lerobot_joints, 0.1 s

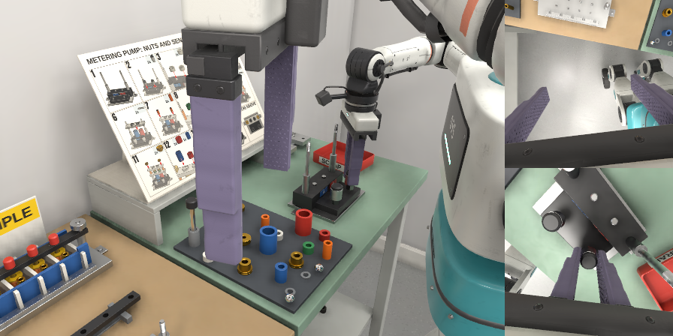R joints 99 82 -96 139 -87 91 37, 291 -301 60, 0 0 -100, 35 -94 0, 25. L joints 162 55 -121 98 -48 115 -139, 330 320 366, 0 0 -100, 0 -100 0, 128. Torso joints 331. Base. Camera 240 609 549, 27 -84 -47, -95 -31 0
{"right_j1.pos": 99.0, "right_j2.pos": 81.6, "right_j3.pos": -96.1, "right_j4.pos": 139.4, "right_j5.pos": -86.9, "right_j6.pos": 90.8, "right_j7.pos": 37.2, "right_grip.pos": 19, "left_j1.pos": 161.5, "left_j2.pos": 54.9, "left_j3.pos": -120.9, "left_j4.pos": 97.7, "left_j5.pos": -47.7, "left_j6.pos": 115.1, "left_j7.pos": -138.6, "left_grip.pos": 100, "t1.pos": 331.0, "forward.pos": 0.0, "left.pos": 0.0, "turn_left.pos": 0.0}

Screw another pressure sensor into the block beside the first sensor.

{"right_j1.pos": 97.4, "right_j2.pos": 81.6, "right_j3.pos": -94.9, "right_j4.pos": 139.5, "right_j5.pos": -87.3, "right_j6.pos": 90.7, "right_j7.pos": 63.9, "right_grip.pos": 0, "left_j1.pos": 161.5, "left_j2.pos": 54.8, "left_j3.pos": -120.9, "left_j4.pos": 97.6, "left_j5.pos": -47.7, "left_j6.pos": 115.1, "left_j7.pos": -138.6, "left_grip.pos": 100, "t1.pos": 330.8, "forward.pos": 0.0, "left.pos": 0.1, "turn_left.pos": 0.0}
